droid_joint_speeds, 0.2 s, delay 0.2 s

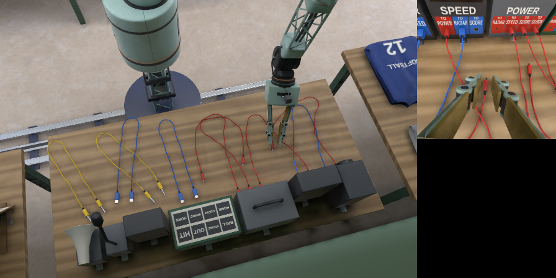R joints 42 63 122 58 -42 7, 422 -611 58, -17 -62 -77, -96 26 0, 25. Torso joints 286. Base. Camera -7 -1043 1302, 12 37 -92, 97 -25 2

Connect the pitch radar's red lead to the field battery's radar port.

[-0.01, 0.05, -0.03, 0.01, -0.01, 0.01, 0.86, 0.000, 0.000, 0.000, 0.00]
